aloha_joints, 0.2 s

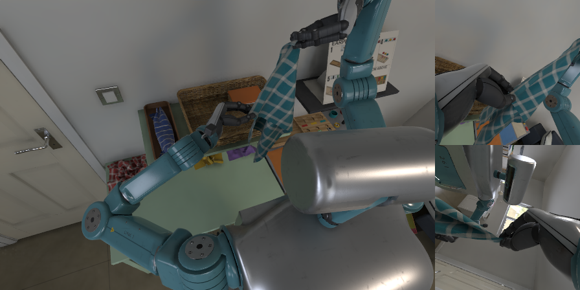R joints 102 14 -17 73 125 -101 -84, 351 -64 861, 27 84 -47, -93 35 8, 0, tips 14 41 125, 23 52 126, 4 45 123. L joints 56 46 -40 142 54 -43 118, 353 5 651, -14 -99 -8, -99 14 0, 2, tips 16 -40 123, 21 -56 125, 4 -56 125. Torso joints 456. Base. Camera -12 260 1095, 53 -24 -81, -33 -94 6
[0.980, 0.798, -0.699, 2.470, 0.941, -0.751, 2.053, 0.02, 0.016, -0.040, 0.123, 0.021, -0.056, 0.125, 0.004, -0.056, 0.125, 1.780, 0.248, -0.304, 1.277, 2.188, -1.768, -1.458, 0.00, 0.014, 0.041, 0.125, 0.023, 0.052, 0.126, 0.004, 0.045, 0.123, 0.456, 0.000, 0.000, 0.000]

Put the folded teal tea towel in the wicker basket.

[0.980, 0.798, -0.699, 2.470, 0.941, -0.751, 2.053, 0.00, 0.015, -0.041, 0.125, 0.021, -0.052, 0.126, 0.004, -0.051, 0.126, 1.780, 0.248, -0.304, 1.277, 2.188, -1.768, -1.458, 0.00, 0.017, 0.059, 0.117, 0.020, 0.038, 0.121, 0.004, 0.044, 0.123, 0.456, 0.000, 0.000, 0.000]
